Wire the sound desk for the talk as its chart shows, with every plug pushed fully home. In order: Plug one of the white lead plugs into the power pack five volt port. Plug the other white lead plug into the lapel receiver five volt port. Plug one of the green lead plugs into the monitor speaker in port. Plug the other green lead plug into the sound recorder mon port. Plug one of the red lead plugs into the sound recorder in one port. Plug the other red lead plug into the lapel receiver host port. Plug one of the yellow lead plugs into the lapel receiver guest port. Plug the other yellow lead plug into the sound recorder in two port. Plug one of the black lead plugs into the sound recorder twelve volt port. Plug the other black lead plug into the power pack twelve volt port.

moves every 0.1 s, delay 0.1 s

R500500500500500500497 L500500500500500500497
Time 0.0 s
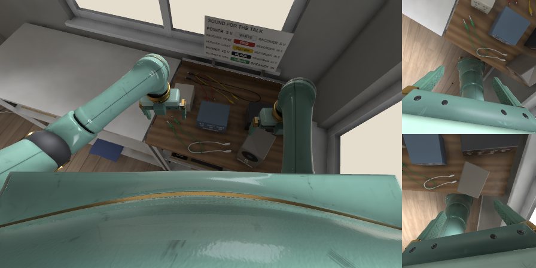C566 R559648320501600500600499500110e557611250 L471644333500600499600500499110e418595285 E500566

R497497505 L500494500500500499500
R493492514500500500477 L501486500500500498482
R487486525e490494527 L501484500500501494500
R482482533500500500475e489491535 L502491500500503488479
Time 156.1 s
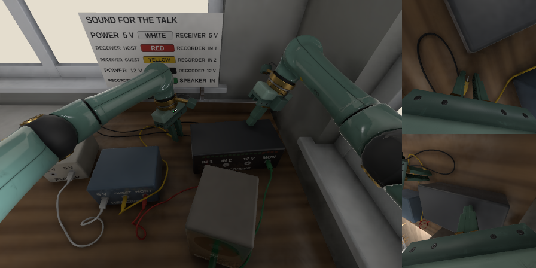C545 R539596360462592494584537540000e572552292 L481618366517598489447500415017e427564315 E513545

L500505499
L500505499
L500505500
L500505500
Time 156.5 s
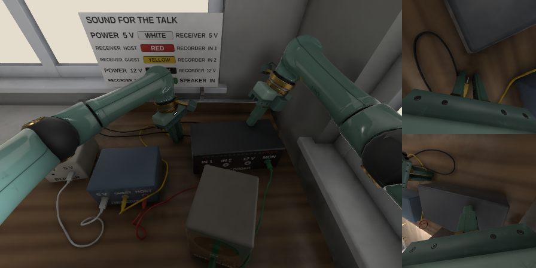C545 R539596360462592495584537540000e572552292 L481621366517598489447500415018e428565314 E513545

L500499500
hold
hold
hold
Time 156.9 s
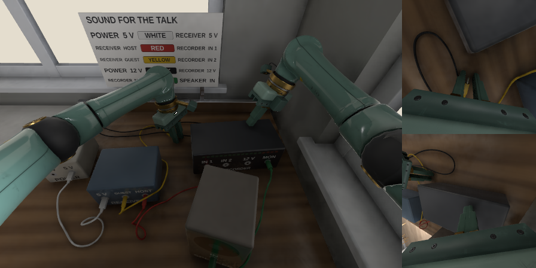C545 R539596360462592494584537540000e572552292 L481621366517598489447499415017e428565314 E513545

L500499499
hold
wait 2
L498498501
L493499504
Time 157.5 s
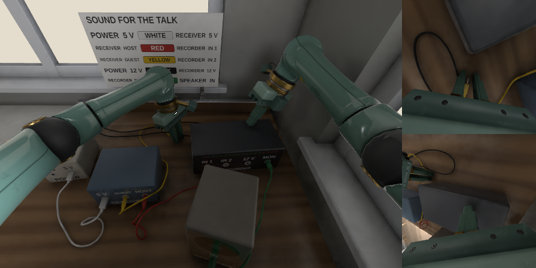C545 R539596360462592495584537540000e572552292 L481620366517598489447500415017e427565314 E513545

L489499506
L487499507
L488499507
L490499506
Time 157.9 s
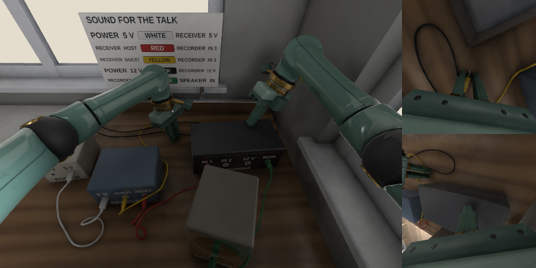C545 R539596360462592494584537540000e572552292 L477620368517598489447500415017e427565314 E513545

L493500504500500500483
hold
hold
hold
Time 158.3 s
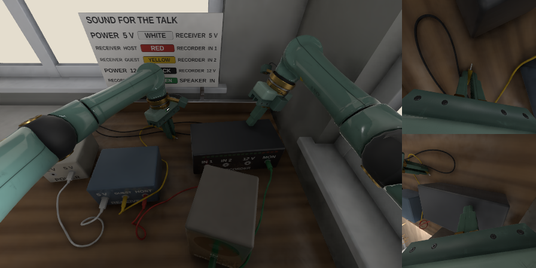C545 R539596360462592495584537540000e572552292 L474620370517598489447500415008e427564315 E513545

hold
hold
L502489497
L504478492
L510472479
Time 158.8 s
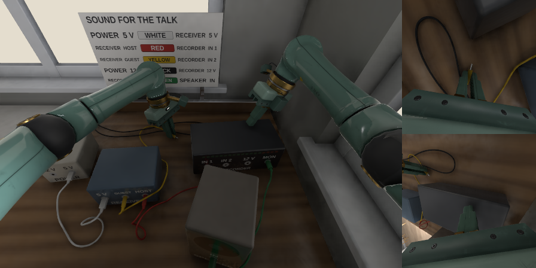C545 R539596360462592494584537540000e572552292 L475618369517598489447500415008e426564314 E513545

L516475468500498501500
L516480464499488504500
L512485466499478508500
L508487467499471509500
